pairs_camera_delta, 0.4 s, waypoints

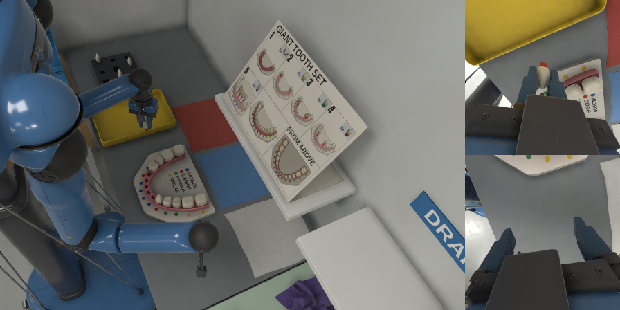R -119 260 1173, -22 25 94, 94 -21 27, 94. L -321 -116 1433, -11 57 82, 99 16 2, 20. Base. Camera 1252, 10 -57 -81

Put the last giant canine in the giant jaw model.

R: position x=+0 y=+0 z=+0 | L: position x=+24 y=+141 z=-82 rotation rx=-1.8 ry=+6.2 rz=+8.6 grip=-20 | base forward=+0 left=+0 turn_left=+0.0
